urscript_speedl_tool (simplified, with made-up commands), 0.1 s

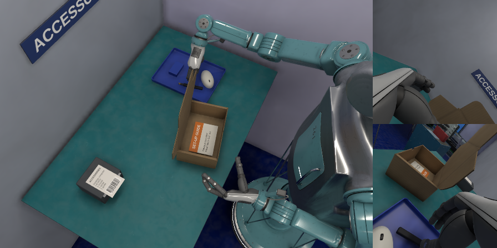R 70 1016 817, -2 100 -1, -39 -2 -92, 30, tips 15 24 124, 21 69 125, 4 70 125. L 140 878 337, -45 -15 88, 89 -12 44, 96, tips 15 12 123, 21 -106 124, 4 -106 125. Base. Camera 1902, 3 87 49, 100 -3 0

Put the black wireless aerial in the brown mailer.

right: speedl(in_tool([-0.015, 0.014, 0.074, -0.03, -0.38, -0.51]), a=5)
right: rq_move(174)
right: set_thumb([0.000, 0.000, 0.000])
right: set_index([0.000, 0.000, 0.000])
right: set_middle([0.000, 0.000, 0.000])
left: speedl(in_tool([0.000, 0.000, 0.000, 0.00, 0.00, 0.00]), a=5)
left: rq_move(0)
left: set_thumb([0.000, 0.000, 0.000])
left: set_index([0.000, 0.000, 0.000])
left: set_middle([0.000, 0.000, 0.000])
set_base([0.000, 0.000, 0.00])
